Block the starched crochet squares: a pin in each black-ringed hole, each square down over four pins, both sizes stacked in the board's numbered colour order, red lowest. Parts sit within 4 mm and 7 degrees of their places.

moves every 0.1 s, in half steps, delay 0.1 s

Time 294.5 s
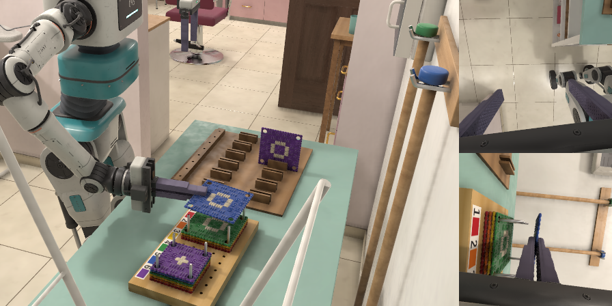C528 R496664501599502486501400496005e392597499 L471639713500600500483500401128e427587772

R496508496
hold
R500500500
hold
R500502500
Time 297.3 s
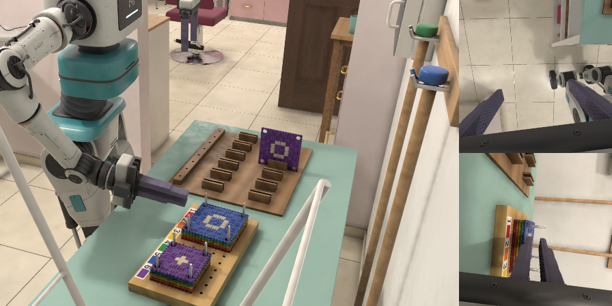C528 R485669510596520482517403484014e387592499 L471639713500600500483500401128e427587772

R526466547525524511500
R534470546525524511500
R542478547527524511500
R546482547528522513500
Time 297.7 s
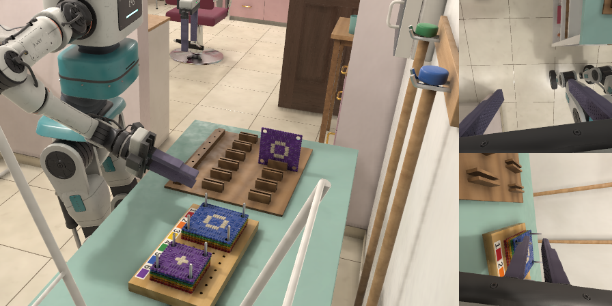C528 R491662520590532470519409463024e391595499 L471639713500600500483500401128e427587772

R550484544528522513500e561540503
R550486544528524513500
R552490546528524513500
R550494546528522513500
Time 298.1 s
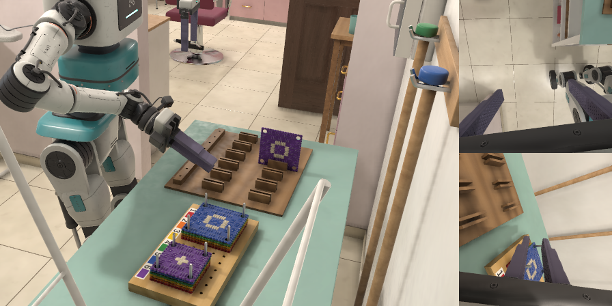C528 R501659529582545464519419444024e401601499 L471639713500600500483500401128e427587772

R548492547528522513500
R546492547526524513500
R546492549525524511500
R546492549527524511500
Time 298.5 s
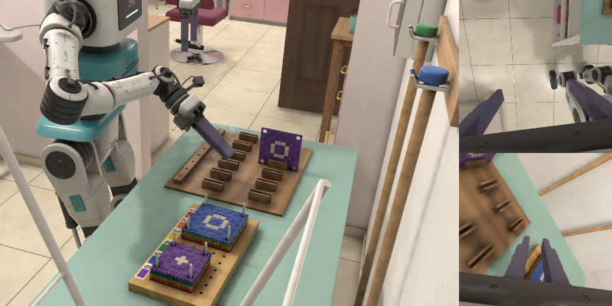C528 R511657539570560461515434426024e421610504 L471639713500600500483500401128e427587772

R544492549528524513500
R544490551526524513500
R546490551525522511500
R547490553527522511500
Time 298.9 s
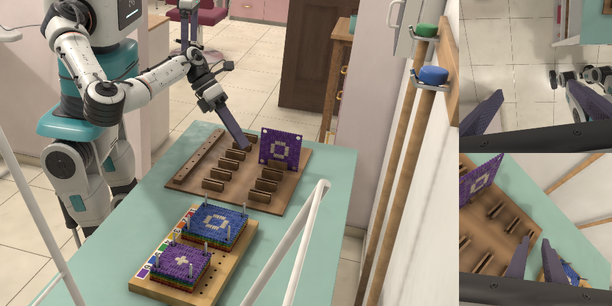C528 R523655552555575464504454411024e443614518 L471639713500600500483500401128e427587772

R547490553527524511500e565496555
R549490553525524511500
R549492553525522511500
R547494555527522511500
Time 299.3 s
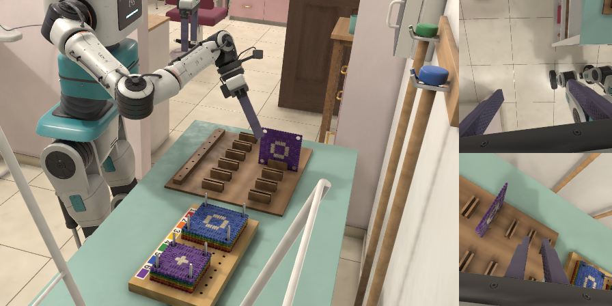C528 R533653563542586471491472404024e457613531 L471639713500600500483500401128e427587772

R547496555527522511500
R547500553525522511500
R544504549523522509500
R539506544521520508500
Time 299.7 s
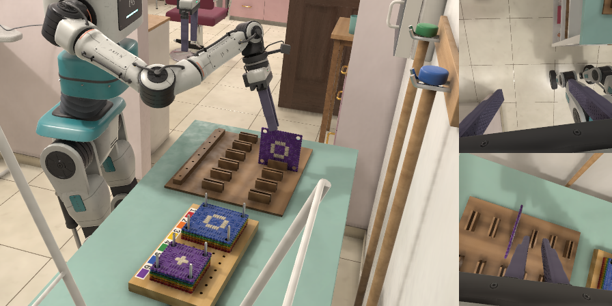C528 R542652574531593482478488403024e465612541 L471639713500600500483500401128e427587772

R530506535517514504500
R521504524510510503500
R511502511506504501500
hold
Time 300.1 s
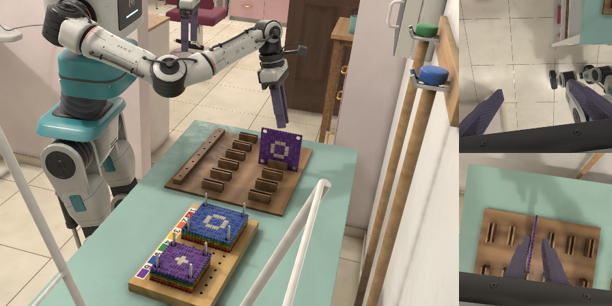C528 R549653582524597491466499406024e470609552 L472639713500600500483500401128e427587772

hold
hold
R500514498
R500530498
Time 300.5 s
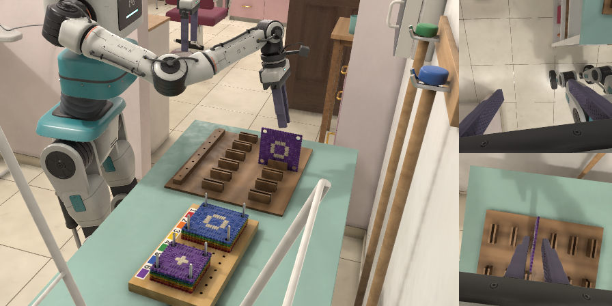C528 R549654582524597492467500406024e470609552 L471639713500600500483500401128e427587772

R500540500
R500544500
R498538500
R500528500
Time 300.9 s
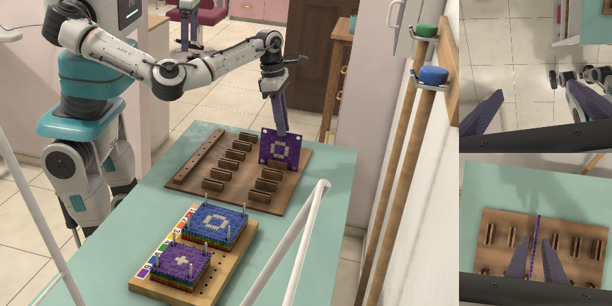C528 R549661582524597492467500406024e469613552 L471639713500600500483500401128e427587772

R500514500
hold
hold
R500500500500502500476
hold
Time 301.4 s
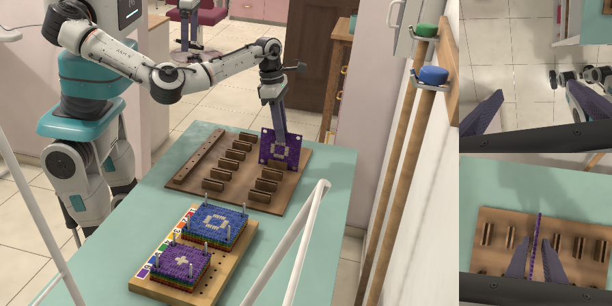C528 R549665582524597491467500406024e468615552 L471639713500600500483500401128e427587772

hold
hold
hold
hold
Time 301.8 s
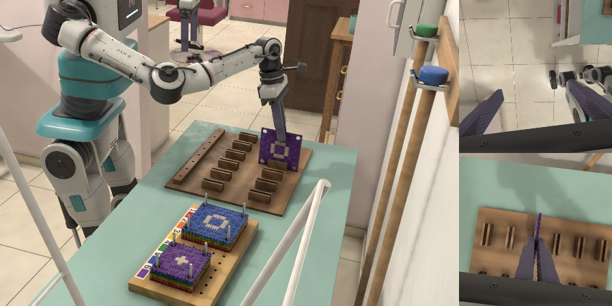C528 R549665582524597491466500406005e468615552 L471639713500600500483500401128e427587772

hold
hold
R500478500
R500456500e507472493
R500444498498498498500e509468493
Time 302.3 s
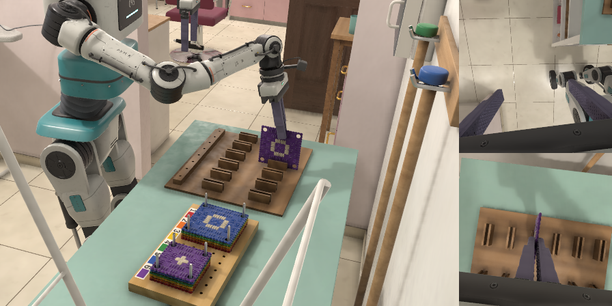C528 R549660582525597491466500406005e469612551 L472639713500600500483500401128e427587772

R495446493496496498500
R488460481490492497500
R482476468483488494500
R474486455479484490500
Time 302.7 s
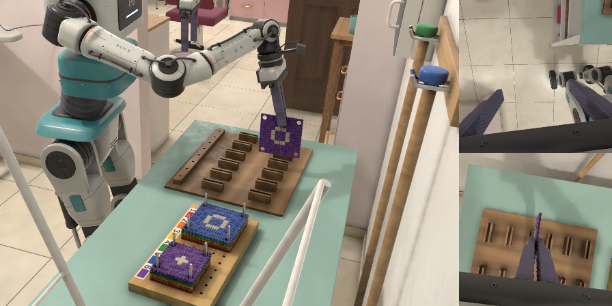C528 R547652579527595487470495405005e469609549 L472639713500600500483500401128e427587772

R468490449475482489500
R467488445473480489500
R467488445473480489500
R467488445473480489500
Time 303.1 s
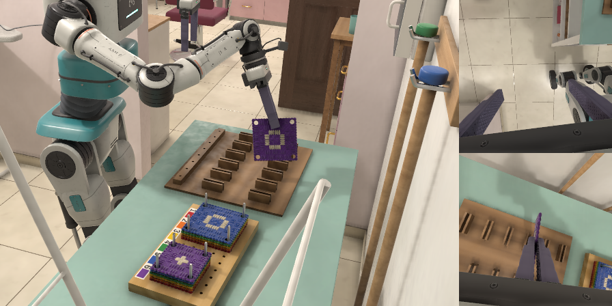C528 R541649568538589474483479404005e463611538 L471639713500600500483500401128e427587772

R465488446473480489500
R463488444473480489500
R465488444472480487500
R465490446472480487500
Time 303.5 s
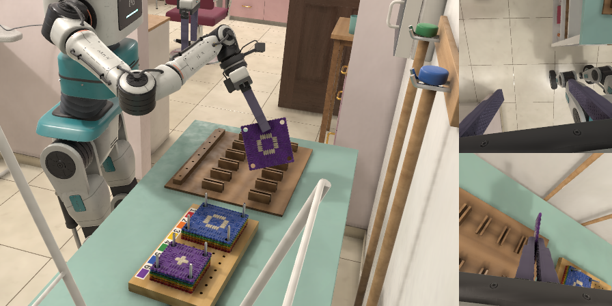C528 R533646556551578463495460408005e453611526 L472639713500600500483500401128e427587772

R465492446473480489500e441486445
R465492446473480489500
R467492445472480487500
R466496448472480487500
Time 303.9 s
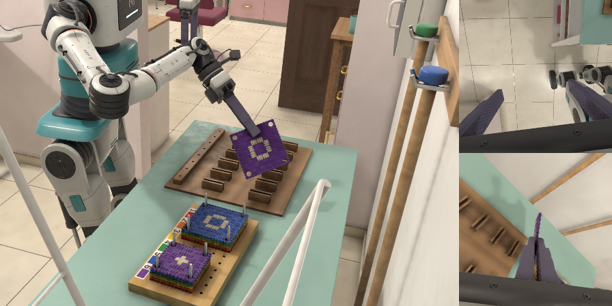C528 R525644543566562457505440420005e436609511 L471639713500600500483500401128e427587772

R466500448473480489500
R468502449473480489500
R468506449472480487500
R466510450472480487500
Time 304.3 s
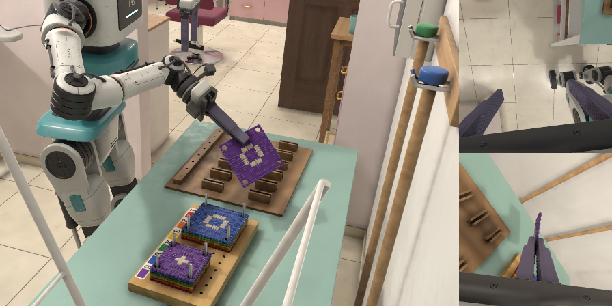C528 R518644533576548457509426434005e423606504 L472639713500600500483500401128e427587772

R466512450472480487500
R468516449472480487500
R468522449472478487500
R468526449473478489500
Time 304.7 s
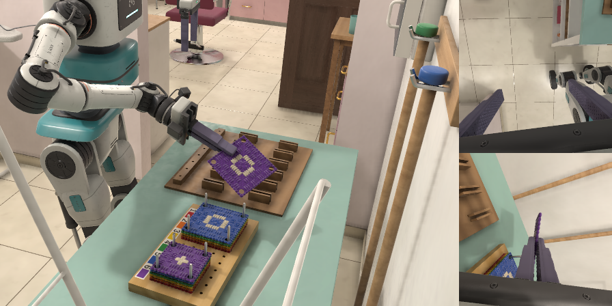C528 R511648522586532461510413452005e404601499 L471639713500600500483500401128e427587772

R468528449473480489500
R468528451472480487500
R468530453472478487500
R469534455472478487500
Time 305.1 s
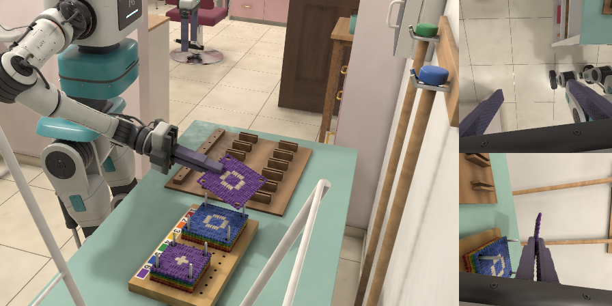C528 R504654511594517470508404473005e393595499 L472639713500600500483500401128e427587772

R469536457472478487500
R472534465475480489500
R477532473479482490500
R484526482483488494500
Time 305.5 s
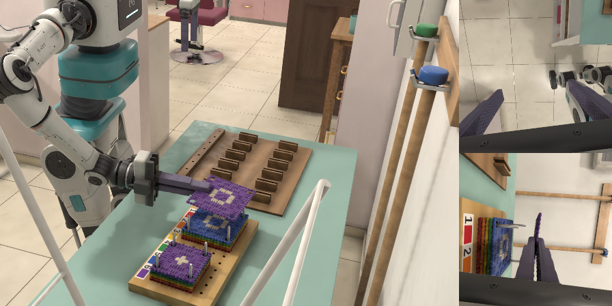C528 R496663502599502485502400495005e392597499 L471639713500600500483500401128e427587772

R491520489489492495500
R496510496
R498502498498500500500
R500500500
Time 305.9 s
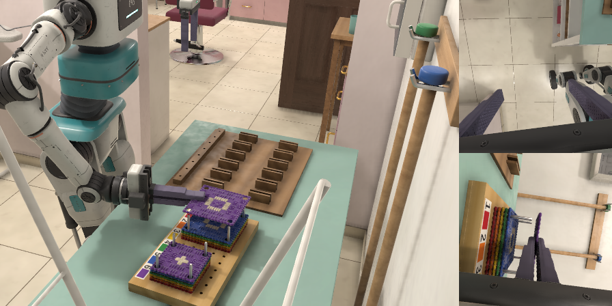C528 R495666500599500489500400500005e393600499 L472639713500600500483500401128e427587772

hold
R502502500
R500512498500498500500
R500522498
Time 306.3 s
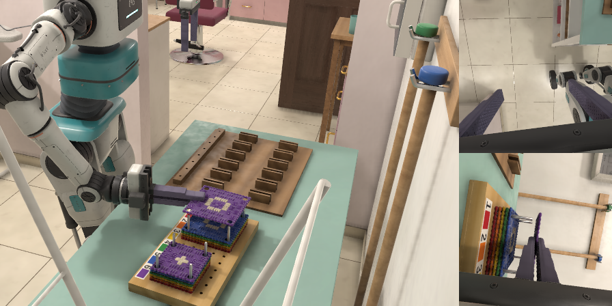C528 R495666500599500489500400500005e393600499 L471639713500600500483500401128e427587772

R500526500503500506500
R500522500505502509500
R500514500506500513500
R502508500504500514500
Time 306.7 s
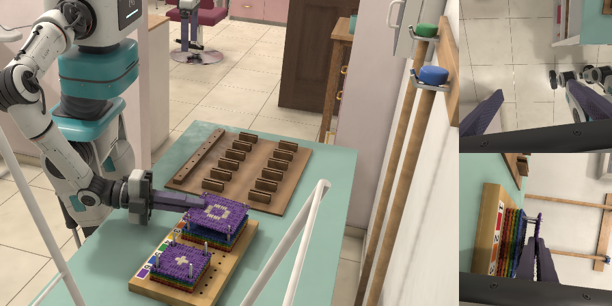C528 R495671500599507489506400497005e393601499 L471639713500600500483500401128e427587772

R500506500504500514500
R500504500505500511510
R500502500503498506509
hold
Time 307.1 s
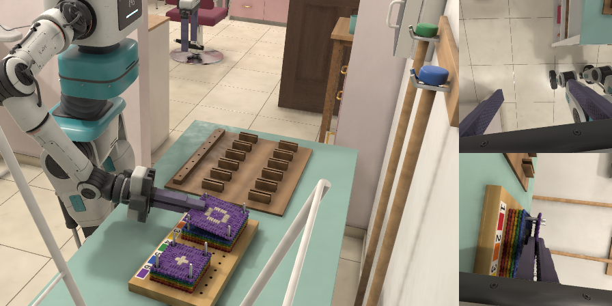C528 R495672500598515490514401495005e392597499 L471639713500600500483500401128e427587772

R500500500500500500500
R500500500
hold
hold
hold
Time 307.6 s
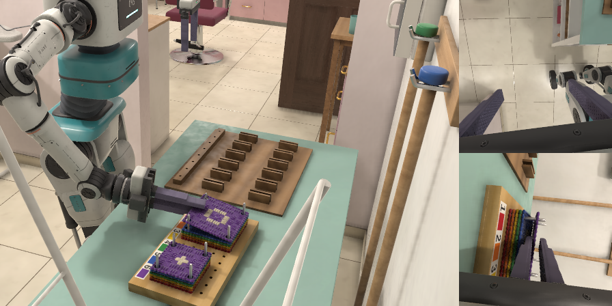C528 R495672500598515490514401495014e392597499 L471639713500600500483500401128e427587772

R485500506
R469498512
R457498515
R454500520
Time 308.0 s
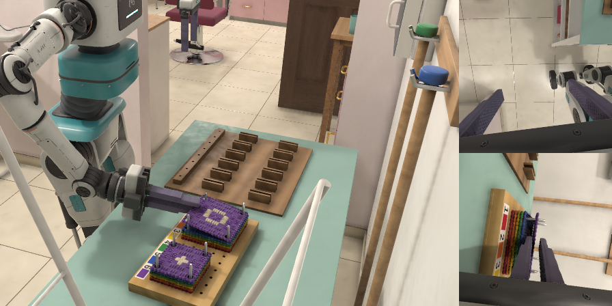C528 R491672502598515490514401495014e391596499 L471639713500600500483500401128e427587772

R468514518
R485530512
R497534508
R500526504
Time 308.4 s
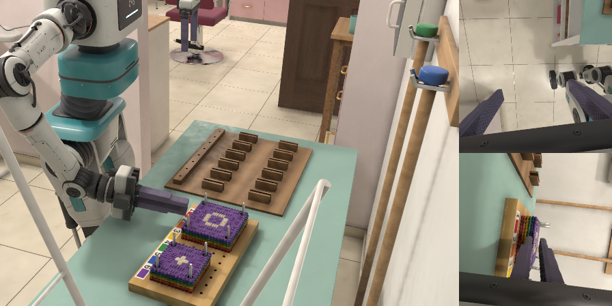C528 R485676505598515490514401495014e390597499 L471639713500600500483500401128e427587772

R500514504
R500506502
hold
R500500498500500500486
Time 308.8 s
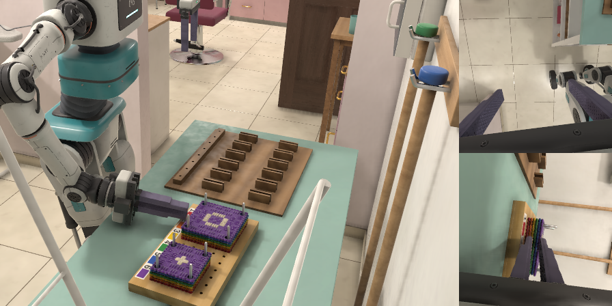C528 R485679506598515490514401495014e392600499 L471639713500600500483500401128e427587772

hold
hold
hold
hold
hold
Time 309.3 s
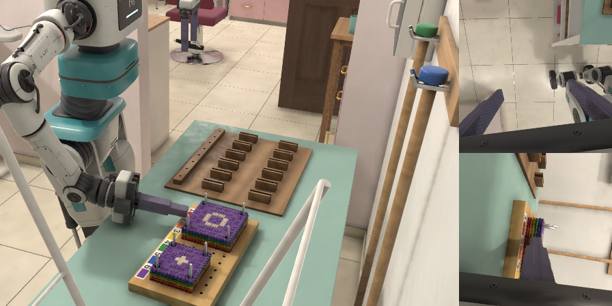C528 R485679505598515490514401495000e392600499 L471639713500600500483500401128e427587772

R502500500
R508500497
R513498494
R515500494
R513500494
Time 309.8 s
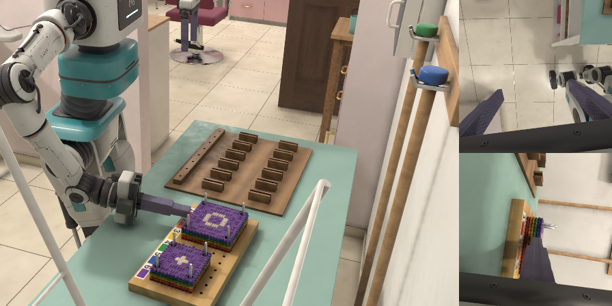C528 R487679504598514490514401495000e392600499 L471639713500600500483500401128e427587772

R508500497
hold
hold
hold
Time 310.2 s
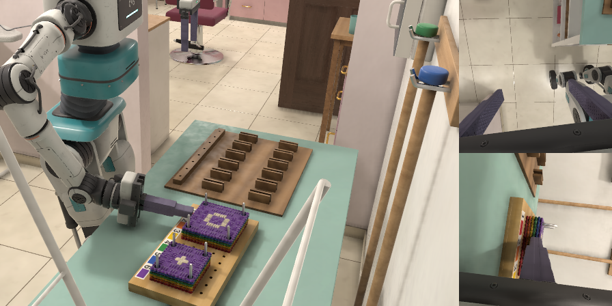C528 R488679504598514490514401495000e392601500 L471639713500600500483500401128e427587772

hold
R500502502
hold
hold
hold
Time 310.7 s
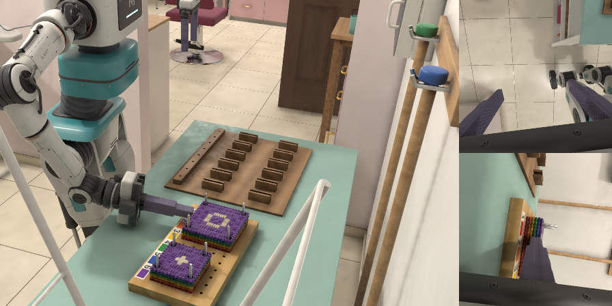C528 R488679504598514490514401495000e392601500 L471639713500600500483500401128e427587772

R483494508
R461484515
R442466521
R431454526500500500540
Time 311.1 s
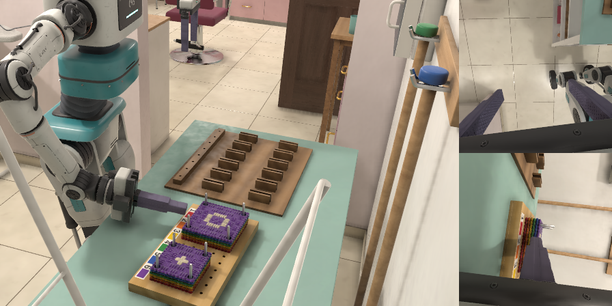C528 R481675507598515490514401495000e389596499 L471639713500600500483500401128e427587772

R429450529500500500540
R437454526500500500540
R452464520500500498540e474464505 Le500500502
R465476512500498498540
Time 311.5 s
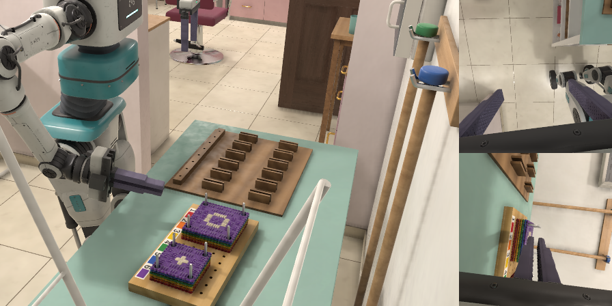C528 R467666512598516489515401494030e383585500 L472639713500600500483500401128e427587772

R485486506500498498540
R494498503500500500532
hold
hold
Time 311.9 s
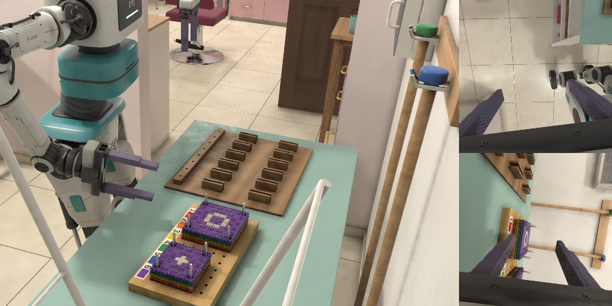C528 R465664513598515489514401495080e382583500 L472639713500600500483500401128e427587772

hold
hold
hold
hold
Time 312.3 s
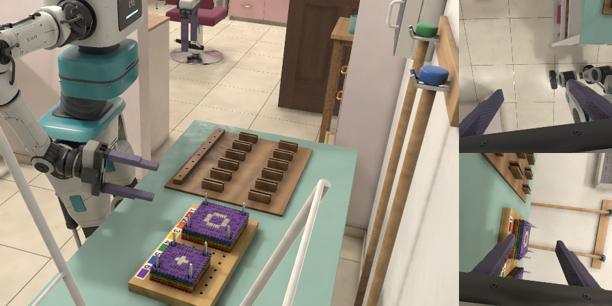C528 R465664513598515489514401495080e382584500 L472639713500600500483500401128e427587772

hold
hold
hold
hold
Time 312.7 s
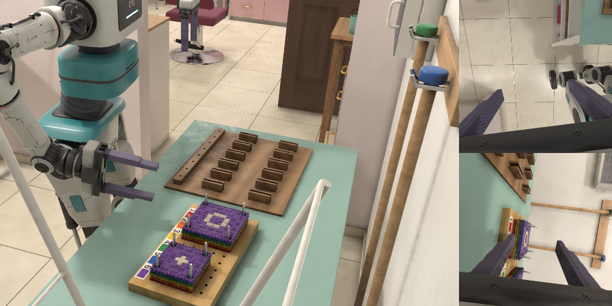C528 R465664513598515489514401495080e382584500 L471639713500600500483500401128e427587772

done
